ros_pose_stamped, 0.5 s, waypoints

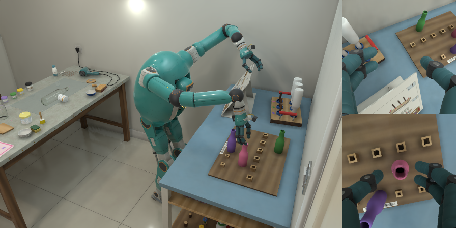R 703 -279 173, 33 0 -94, 0 -100 1, 47, tips 0 -33 145, 12 32 146, -12 31 147. L 531 193 346, 71 -26 -65, -35 -94 0, 66, tips 0 42 145, 12 -41 146, -12 -41 146. Base. Camera 1109 -1456 1037, -51 69 -51, 81 59 -1
right_pose: {position: {x: 0.7028, y: -0.2795, z: 0.1726}, orientation: {x: 0.986, y: 0.002, z: 0.169, w: 0.002}}
right_gripper: {position: 0.0471}
right_thumb: {thumb_x: 0.0000, thumb_y: -0.0328, thumb_z: 0.1452}
right_index: {index_x: 0.0115, index_y: 0.0316, index_z: 0.1461}
right_middle: {middle_x: -0.0115, middle_y: 0.0313, middle_z: 0.1465}
left_pose: {position: {x: 0.5311, y: 0.1930, z: 0.3462}, orientation: {x: 0.895, y: -0.158, z: 0.410, w: 0.075}}
left_gripper: {position: 0.0658}
left_thumb: {thumb_x: 0.0000, thumb_y: 0.0419, thumb_z: 0.1450}
left_index: {index_x: 0.0115, index_y: -0.0409, index_z: 0.1463}
left_middle: {middle_x: -0.0115, middle_y: -0.0410, middle_z: 0.1461}
base: {forward: 0.0000, left: 0.0000, turn_left: 0.000}

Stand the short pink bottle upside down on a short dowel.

right_pose: {position: {x: 0.7031, y: -0.2797, z: 0.1349}, orientation: {x: 0.986, y: 0.002, z: 0.168, w: 0.002}}
right_gripper: {position: 0.0467}
right_thumb: {thumb_x: 0.0000, thumb_y: -0.0321, thumb_z: 0.1452}
right_index: {index_x: 0.0115, index_y: 0.0315, index_z: 0.1462}
right_middle: {middle_x: -0.0115, middle_y: 0.0321, middle_z: 0.1463}
left_pose: {position: {x: 0.5313, y: 0.1931, z: 0.3463}, orientation: {x: 0.895, y: -0.158, z: 0.410, w: 0.075}}
left_gripper: {position: 0.0662}
left_thumb: {thumb_x: 0.0000, thumb_y: 0.0421, thumb_z: 0.1450}
left_index: {index_x: 0.0115, index_y: -0.0415, index_z: 0.1463}
left_middle: {middle_x: -0.0115, middle_y: -0.0414, middle_z: 0.1462}
base: {forward: 0.0001, left: -0.0001, turn_left: 0.000}
